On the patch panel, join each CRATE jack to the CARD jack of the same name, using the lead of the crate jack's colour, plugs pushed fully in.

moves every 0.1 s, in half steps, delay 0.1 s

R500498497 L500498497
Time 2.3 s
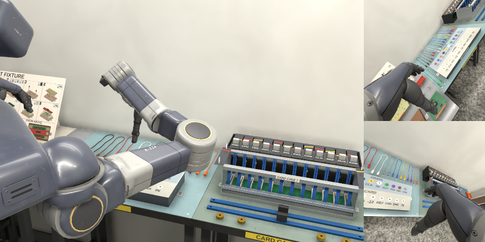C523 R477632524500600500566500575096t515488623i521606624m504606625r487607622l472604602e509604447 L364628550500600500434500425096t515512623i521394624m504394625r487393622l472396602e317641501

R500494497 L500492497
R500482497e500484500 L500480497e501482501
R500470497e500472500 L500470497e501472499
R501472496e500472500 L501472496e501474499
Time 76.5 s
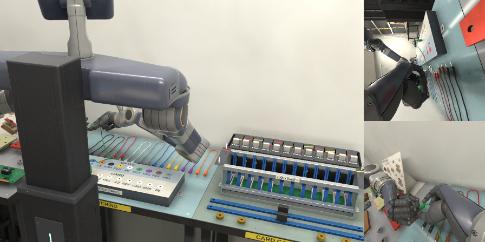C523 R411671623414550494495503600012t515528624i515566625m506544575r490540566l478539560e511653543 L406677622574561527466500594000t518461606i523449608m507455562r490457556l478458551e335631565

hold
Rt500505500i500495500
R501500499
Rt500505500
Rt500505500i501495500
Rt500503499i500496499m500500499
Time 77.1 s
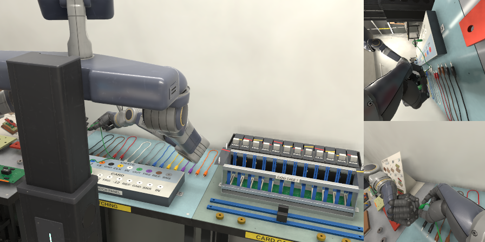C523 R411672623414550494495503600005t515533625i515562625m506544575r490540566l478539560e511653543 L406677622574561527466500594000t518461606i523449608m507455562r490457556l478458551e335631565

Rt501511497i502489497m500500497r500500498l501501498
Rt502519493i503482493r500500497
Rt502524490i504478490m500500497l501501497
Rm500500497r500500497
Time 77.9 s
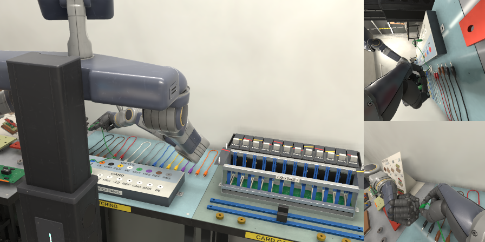C523 R411672623414550494495503600000t512537623i516557625m506544568r490540561l479540555e511653543 L406677623574561527466500594000t518462606i523449608m507455562r490457556l478458551e335631565

hold
Rm500500497r500501497l500501498
hold
Rt506525489i503476488m500500497l500501498 Lt502495497i498506496
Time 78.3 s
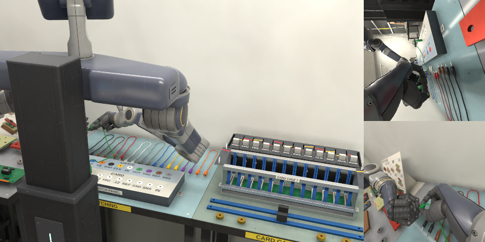C523 R411672623414550494495503600000t512537623i518556625m506544565r490541558l478541553e511653543 L406677623574561527466500594000t518461606i523448608m507455562r490457556l478458551e335631565

Rt507526488i503474487m500501498r500501498 Lt500499499i499501499
Rl500501499 Lt500501500i501499500
Rr500501499 Lt500502500i502498500
Lt500504500i502496500
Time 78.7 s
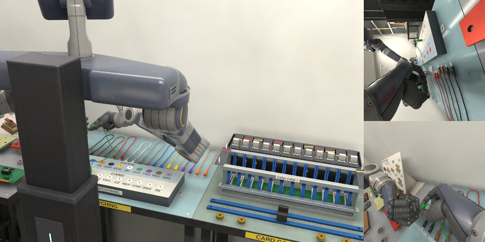C523 R411672623414550494495503600000t510538623i517556625m506545563r490542556l478542551e511653543 L406677622574561527466499594000t518462607i523448608m507455562r490457556l478458551e335631565

Lt500506500i501492500m500500501r500501501l500500501
Lt500504500i499492500m500501505r500502503l501502503
Li496494500m500501506r500501503l501502505
Li495497500m500500506r500501506l500501503
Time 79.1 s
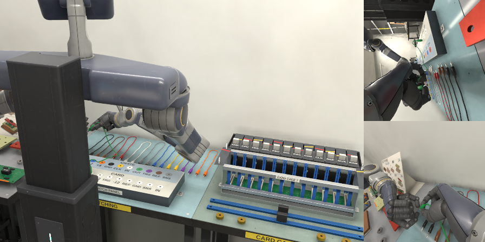C523 R411672623414550494495503600000t509538623i517556625m506545563r490542556l478542551e511653543 L406677622574561527466500594005t518467606i523440608m507456565r490458558l478459553e335631565

Lm500500506l500500502
Lm500500505r500500504l500500502
Li499500500m500501504r500500502
L499496496i499500500r500500502
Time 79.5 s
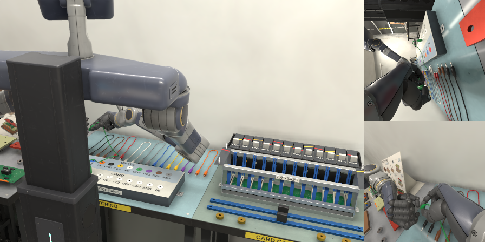C523 R411672623414550494495503600000t509538623i517556624m506545563r490542556l478542551e511653543 L406677622574561527466500594005t518468606i519438608m507456572r490459563l478460556e335631565

L489486491l501500502
L476474487r500500502
L465460484r500501501
L460452483r500501501l500500501e477474483
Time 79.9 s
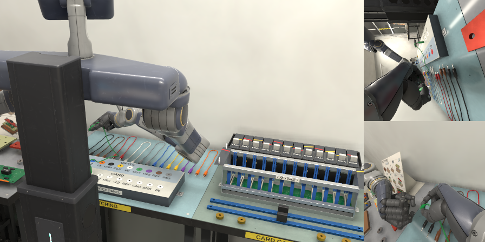C523 R411672623414550494495503600000t509538623i517556624m506545563r490542556l478542551e511653543 L402673621574561528466499594005t518468606i518438608m507457574r490459565l479460558e334630563

L470458484e482474487
L482470490l500501501
L492484494
hold
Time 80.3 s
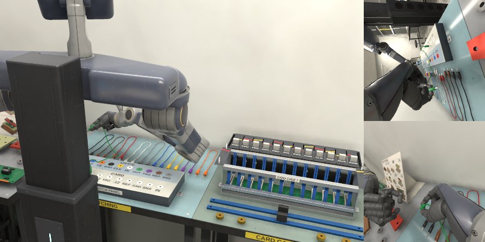C523 R411672623414550494495503600000t509538623i517556624m506545563r490542556l478542551e511653543 L396665619574561528465499594005t518468606i518438608m507457574r490460566l478461559e329625559

hold
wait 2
R507482490500498494500
R516464482501496487500e523480511 L503498497499500501500
R528446472501494479500 L510498496497496506500
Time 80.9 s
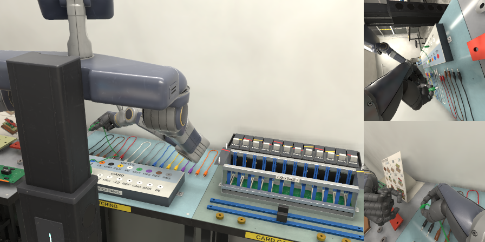C523 R411670622414551494495503600000t509538623i517556624m506545563r490542556l478542551e512652543 L396665619574561527466500594005t518468606i518438608m507457574r490460566l478461560e329625559

R540438461502492470500 L520500494496490510500
R554450446502492467500 L531500492491484517500
R565470435503492469500e554476489 L540500492486480523500e497478508
R572486428502492470500e558480479 L545500492486476525500e499470516
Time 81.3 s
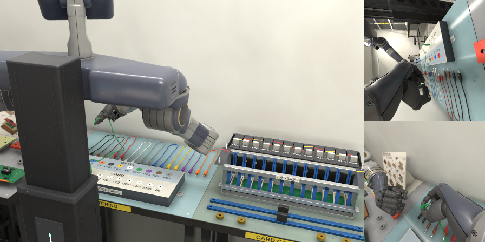C523 R420660614427567491491504600000t509538623i517556624m506545563r490542556l478542551e520646545 L400666618567568529459501591005t518468606i518438608m507457574r490460566l478461560e329624559

R572496425500492472500e557484475 L547502490486476525500e501470518
R572498425500492472500e554486472 L547504490484476524500
R572498425500492472500e551484469 L545506492483476523500
R571498427500492472500e550480468 L547508490483474523500
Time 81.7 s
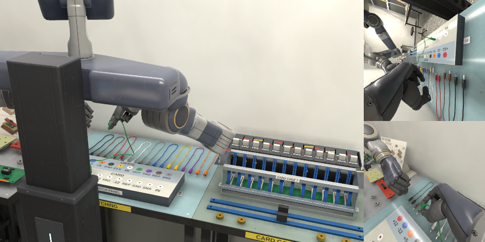C523 R436659599443581489487504599000t509538623i517556624m506545563r490542556l478542551e533643540 L409667617547583531443502582005t518468606i518438608m507457574r490460566l478461560e329618563

R571498427500492472500e550478468 L547510490482474521500
R572498425499492473500e548476466 L548512489480474520500
R571500427500492475500e544476462 L550516490480474520500
R562514435502492476500e538486456 L551518492479472518500
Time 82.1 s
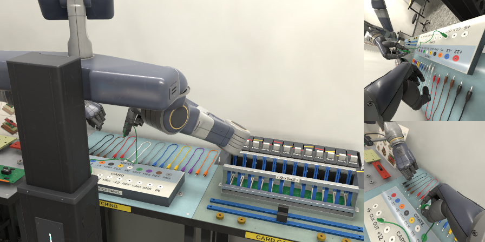C523 R452659583461591487484507598000t509538623i517556624m506545563r490542556l478542551e543639532 L418670615527593525428502570005t518468606i518438608m507457574r490460566l478461560e333611571

R551532446500492480500e530496453 L551522492479472515500
R531554466499494487500 L552526490480472514500
R511568486 L552528490482470513500
R500568497 L552530490480470511500
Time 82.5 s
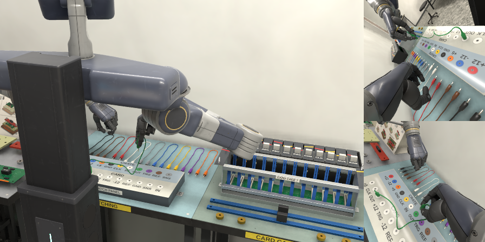C523 R464666572475596486480509598000t509538623i517556624m506545563r490542556l478542551e550639521 L429676613510599514415501553005t518468606i518438608m507457574r490460566l478461560e342608580

R499560499 L550530490482472510500e545498534
R499546499 L540524492487478507500
R500530497 L527514493492484503500
R500514497 L513506496496492501500
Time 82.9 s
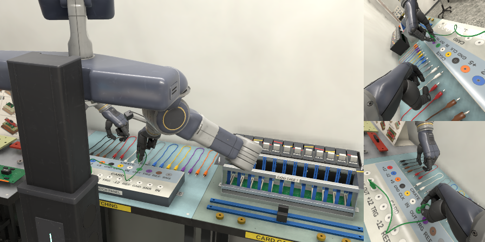C523 R464678572475596485480510597000t509538623i517556624m506545563r490542556l478542551e549645515 L438682611501600502407500536005t518468606i518438608m507457574r490460566l478461560e351608587

hold
hold
hold
hold
hold
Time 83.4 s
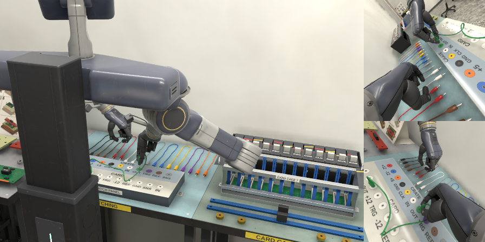C523 R464681572475596486480509597000t509538623i517556624m506545563r490542556l478542551e548646514 L441683610500600500405500531005t518468606i518438608m507457574r490460566l478461560e352608588

L500500497
R499500499
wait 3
Re503494506
R499500499497500503500
R499502499496500504500
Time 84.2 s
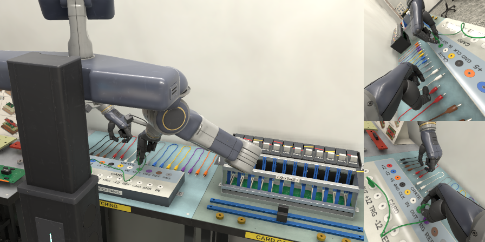C523 R464681572476596486480509597000t509538623i517556624m506545563r490542556l478542551e549645515 L441683610500600500405500531005t518468606i518438608m507457574r490460566l478461560e352608588

R500506500
R500508497
R500508497
R500508497
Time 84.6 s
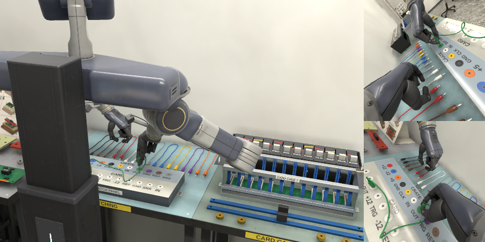C523 R463683572474595484480511597000t509538623i517556624m506545563r490542556l478542551e549645514 L441683610500600500405500531005t518468606i518438608m507457574r490460566l478461560e352608588

R500508497
R500506497
hold
hold
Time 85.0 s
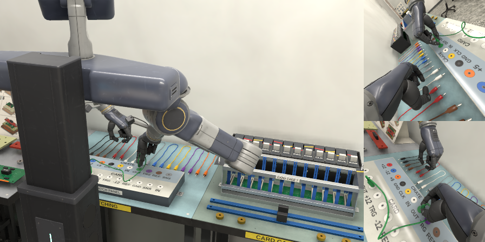C523 R463684572474595484480511597000t509538622i517556624m506545563r490542556l478542551e549646513 L441683610500600500405500531005t518468606i518438608m507457574r490460566l478461560e352608588

R500510497
R500516497t509524490i504476488r500501500
R500516497
R500516497t509523491i504477489
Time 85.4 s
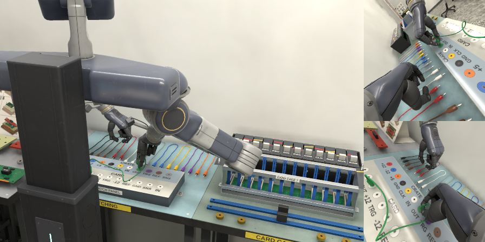C523 R463685572473595484480511597000t509538622i517556624m506545563r490543556l478542551e548646513 L441683610500600500405500531005t518468606i518438608m507457574r490460566l478461560e352609588

R500518497
R501518499
R501518499
R500514497
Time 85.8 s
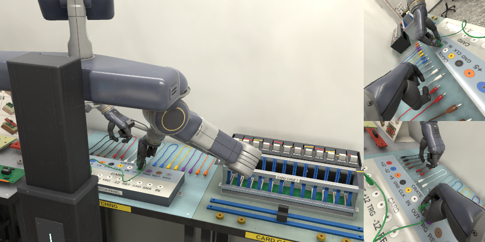C523 R463686573473595484479510597000t508537623i516555624m506545563r490543556l478542551e548647512 L441683610500600500405500531005t518468606i518438608m507457574r490460566l478461560e352609588

Ri504479490
hold
hold
R500506497t509521492i503482492m500500501
R499500499500500500500t507509497i500493497m500500502r500499504l500500502 L500502497
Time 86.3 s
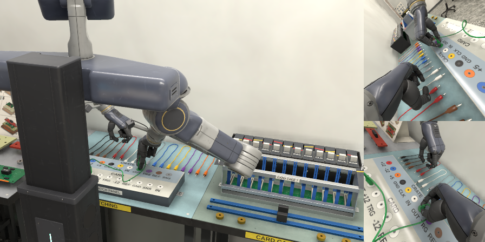C523 R463687572473595484480510597000t509537623i517555624m506545563r490543556l478542551e548647512 L441683610500600500405500531005t518468606i518438608m507457574r490460566l478461560e352609588

R499500499t507496501i499506501m500500506r500496506l501497505 L501508487499500499500
R501498499t507491501i499511501m500499506r500498505l501496506 L506518475499500496500
R504482499t507491501i499512501m500499505l501498506 L509534458499502493500
R508462500t504492501i499508501m500500503r500500502 L512546443497504489500e493542487
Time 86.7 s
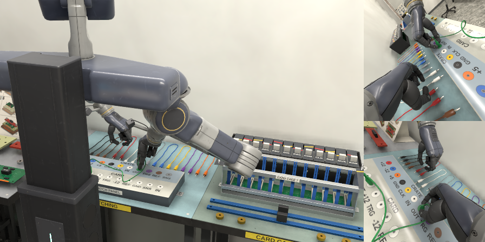C523 R464686573473595484480510597007t514531624i516562625m506544569r490540562l479539556e548647512 L442687607502600499405502531005t518468606i518438608m507457574r490460566l478461560e351610587

R521442501t500498500i499502500m500500502r500500502l500501503 L513548445497504489500e494544486
R537428506m500500502r500500502 L510548451497504492500e499544487
R551422514503502497500m500500502r500500502 L507544467497502494500e501538490
R559426528506502494500i500499500m500500502r500500502 L503536486
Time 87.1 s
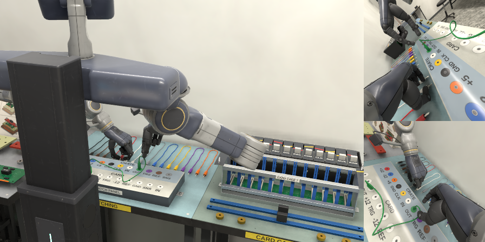C523 R470673574474595485480510597013t515527624i515567625m507544571r490540564l478539560e552641513 L444697596509599496407510534005t518468606i518438608m507457574r490460566l478461560e350619584

R562448545511502492500m500500502e523456500 L501526496
R561470558514502489500 L500516500
R548486551514502489500m500500502
R532494535511502492500
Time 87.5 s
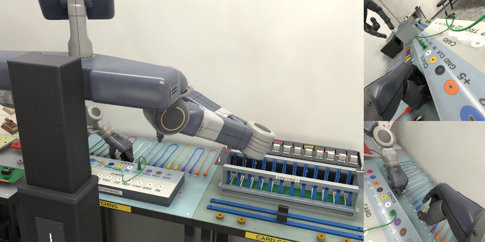C523 R483663585480598493482503598013t515527624i515566625m507544573r490540566l478539560e557632513 L445702595510599496407511534005t518468606i518438608m507457574r490460566l478461560e350624583

R515498516
hold
hold
R499500499
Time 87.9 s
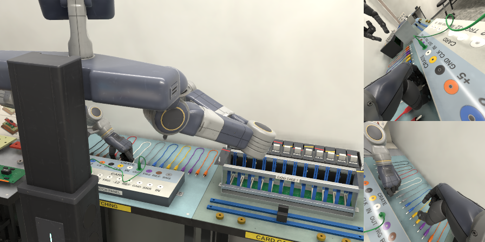C523 R486662588483598497483500599013t515527624i515566625m507544574r490540566l478539560e557632513 L444702595510599496407511534005t518468606i518438608m507457574r490460566l478461560e350624583

hold
hold
L500500497
R500498497
hold
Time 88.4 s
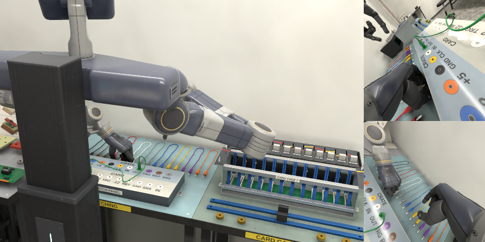C523 R486662589483598497483500599013t515527624i515566625m507544574r490540566l478539560e557632513 L445702595510599496407511534005t518468606i518438608m507457574r490460566l478461560e350624583

hold
Lt499495500i500505500
hold
Lt500496500i501505500
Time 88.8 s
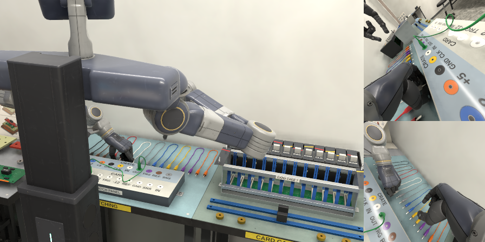C523 R486662588483598497483500599013t515527624i515566625m507544574r490540566l478539560e557632513 L445702595510599496407511534002t518466606i518440608m507457574r490460566l478461560e350624583

Li500505500
Li500505500
Lt500503500i501505500
Lt500501499i500502499
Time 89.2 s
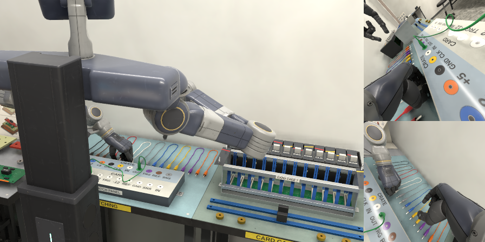C523 R486662588483598497483500599013t515527624i515566625m507544574r490540566l478539560e557632513 L445703595510599496407511534000t518463606i519446608m507457574r490460566l478461560e350624583

L499500499t500498498i501503498m500500498r500500498l501499498
L499502499t501495497i501503497m500500497r500500497
Lm500500497l501499497
L501502499t500495498i500504498m500500497r500500497
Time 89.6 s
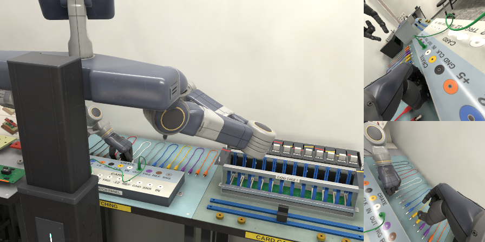C523 R486662588483598497483500599013t515527624i515566625m507544574r490540566l478539560e557632513 L444703595510599496407511534000t518463605i520448607m507457572r490460564l479460558e350624583

L501502499t500496499m500500497r500500497l501500498
L499502499m500500497l500500498
L499502499t500498500i500502499m500500497r500500497l500500498
Lm500500497l500500498
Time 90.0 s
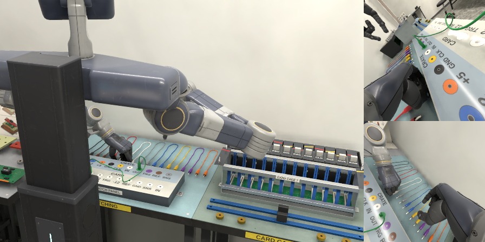C523 R486662588483598497483500599013t515527624i515566625m507544574r490540566l478539560e557632513 L444703595510599496407511534000t518462605i519448607m507457568r490460561l479460555e350625583

Lm500499498r500499498l500499498
hold
hold
hold
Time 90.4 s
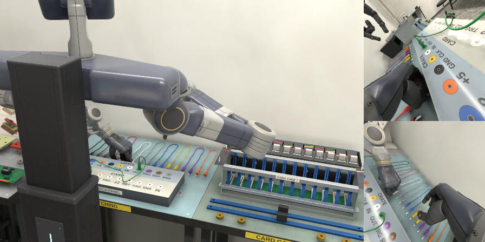C523 R486662588483598497483500599013t515527624i515566625m507544574r490540566l478539560e557632513 L444703595510599496407511534000t518462605i519448607m507456566r490459559l478459553e350625583

L500500500
hold
hold
hold
